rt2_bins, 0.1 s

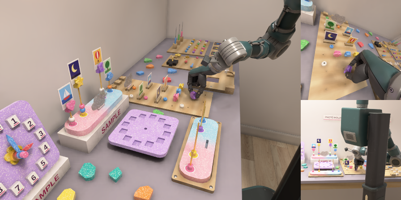R 327 -274 856, 9 4 -99, 39 -92 0, 8, tips 15 29 125, 16 60 126, 7 44 66, -10 41 58, -22 40 53. Base. Camera 669 381 1255, -20 -83 -52, -97 23 1

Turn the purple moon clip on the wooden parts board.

0 128 128 133 127 128 131 255 128 128 128 128 128 128 128 128 128 128 128 128 128 128 128 128 128 128
